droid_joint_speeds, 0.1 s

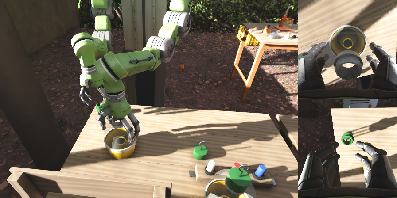R joints -7 -38 66 85 120 148 36, 383 -163 950, 0 0 -100, 0 100 0, 42, tips 18 -29 147, 18 29 146, -18 29 146, -18 -29 146. L joints -25 18 38 50 130 134 -140, 551 -19 954, 0 0 -100, -43 -90 0, 107, tips 20 63 147, 18 -60 146, -18 -59 147, -18 62 146. Torso joints 795. Base. Camera 1006 135 1447, -80 -8 -60, -10 100 -1

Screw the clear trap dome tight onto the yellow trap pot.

[0.00, 0.00, 0.00, 0.00, 0.00, 0.00, 0.00, 0.67, 0.000, 0.000, 0.000, 0.000, 0.000, 0.000, 0.000, 0.000, 0.000, 0.000, 0.000, 0.000, 0.00, 0.00, 0.00, 0.00, 0.00, 0.00, 0.00, 0.01, -0.005, 0.023, -0.005, 0.000, -0.033, 0.000, 0.000, -0.026, 0.000, 0.000, 0.022, 0.000, 0.000, 0.000, 0.000, 0.00]
